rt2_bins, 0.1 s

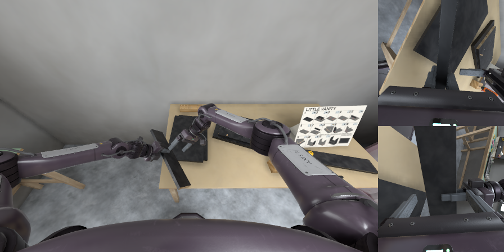R 491 64 943, -38 66 -65, -33 56 76, 110. L 488 136 901, 32 -56 -76, 37 -67 65, 18. Base. Head 0 50. Camera 135 2 1571, 64 0 -77, 0 -100 0

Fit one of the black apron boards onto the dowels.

0 129 126 128 128 126 131 0 128 128 128 128 128 128 255 128 128 128 128 128
